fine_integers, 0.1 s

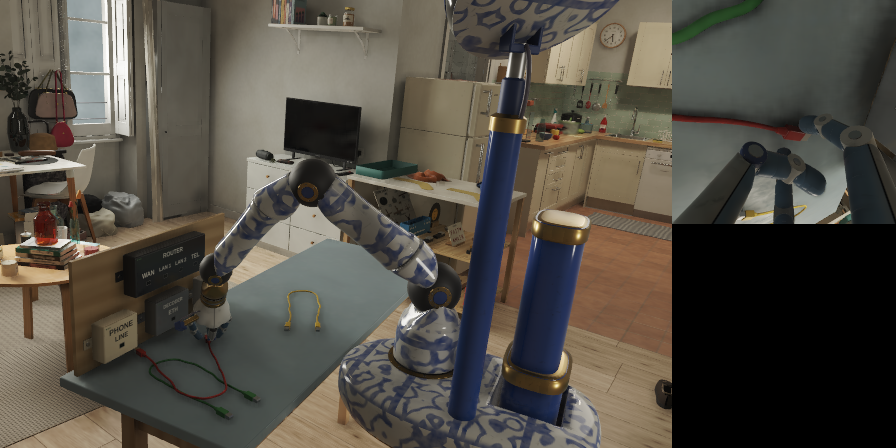R 600 55 17, 30 -30 -91, 64 -64 42, 38, tips 0 28 102, 23 13 147, -23 13 146. Base. Camera -215 1099 710, 41 -87 -27, -89 -44 8
60038,5467,1651,25147,10508,2266,3769,0,2810,10246,2273,1347,14661,-2265,1280,14646,0,0,0

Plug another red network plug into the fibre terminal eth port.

60048,5480,1425,25150,10515,2301,3771,0,2815,10240,2245,1322,14653,-2285,1283,14649,3,-5,0
